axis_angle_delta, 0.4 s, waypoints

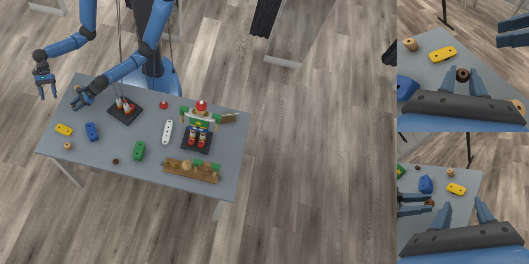R 622 -316 126, 74 36 -56, 44 -90 0, 54. L 617 -184 79, 53 -63 -56, -77 -64 -1, 32. Base. Camera 1364 632 1637, -44 -6 -89, -24 97 5

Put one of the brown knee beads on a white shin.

right position: 0.0 0.0 0.0
left position: -8.3 -1.8 13.9; rotation: -0.06 -0.03 -1.00 18.6; gripper: 0.0
base: 0.0 0.0 0.0
